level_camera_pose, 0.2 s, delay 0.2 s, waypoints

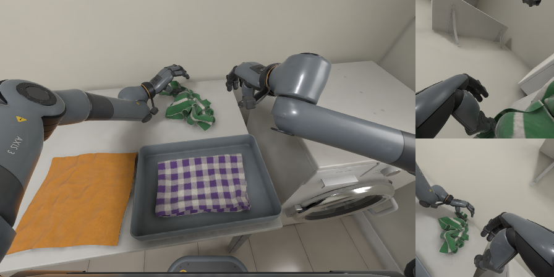R 84 328 418, -13 94 31, -37 -34 86, 41, tips 17 18 123, 26 76 125, 6 76 125, -15 76 121. L -108 454 657, 59 58 56, -43 82 -39, 47, tips 16 -15 124, 26 -78 125, 6 -79 125, -15 -79 121. Base. Head 0 52. Camera 1333, 0 78 62, 100 0 0
R521582355487594531463466586041t500500500i500500500m500500500r500500500 L473613414559558556457582461047t500500500i500500500m500500500r500500500 B500500500 E500500

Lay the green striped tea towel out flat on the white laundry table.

R521582355487594531463466586040t500501500 L472614414559557557458582461047 B500500499 E499500
